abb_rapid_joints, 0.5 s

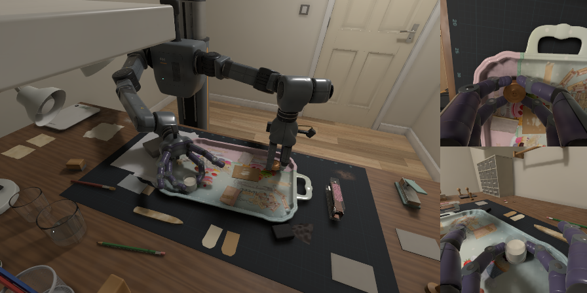R joints 81 -19 -82 35 -118 14 -75, 787 459 45, 63 73 -24, 76 -65 0, 151, tips 22 -99 172, 22 94 173, -22 30 178, -22 -23 174. L joints 81 73 -58 53 -107 106 -18, 592 688 27, 0 0 -100, 100 9 0, 7, tips 24 14 173, 22 -12 172, -22 -20 175, -22 24 176. Torso joints 325. Camera 1192 692 506, -76 -27 -59, -35 94 3
T_ROB_R: MoveAbsJ [81.3,-18.6,-81.8,34.6,-118.1,13.8,-74.9], vmax, fine, tool0;
T_ROB_R: g_MoveTo 151.3;
T_ROB_R: Set_thumb [22.1,-98.9,172.2];
T_ROB_R: Set_index [22.1,93.7,173.1];
T_ROB_R: Set_middle [-22.1,29.8,177.8];
T_ROB_R: Set_ring [-22.1,-22.8,174.1];
T_ROB_L: MoveAbsJ [80.8,72.7,-57.8,52.8,-106.7,106.5,-17.7], vmax, fine, tool0;
T_ROB_L: g_MoveTo 6.7;
T_ROB_L: Set_thumb [23.5,13.7,173.1];
T_ROB_L: Set_index [22.1,-12.2,172.2];
T_ROB_L: Set_middle [-22.1,-19.5,174.6];
T_ROB_L: Set_ring [-22.1,23.6,175.6];
Set_torso [325.4];

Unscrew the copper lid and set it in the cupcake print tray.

T_ROB_R: MoveAbsJ [81.3,-18.6,-81.8,34.5,-118.0,13.7,-75.0], vmax, fine, tool0;
T_ROB_R: Set_thumb [22.1,-99.0,172.2];
T_ROB_R: Set_index [22.1,93.8,173.0];
T_ROB_R: Set_middle [-22.1,-14.7,157.4];
T_ROB_R: Set_ring [-22.1,14.9,156.4];
T_ROB_L: MoveAbsJ [80.1,72.9,-57.9,52.9,-106.2,105.8,-17.7], vmax, fine, tool0;
T_ROB_L: g_MoveTo 1.7;
T_ROB_L: Set_thumb [22.5,15.7,172.6];
T_ROB_L: Set_index [22.1,-11.7,171.2];
T_ROB_L: Set_middle [-22.1,-11.0,170.6];
T_ROB_L: Set_ring [-22.1,11.0,170.6];
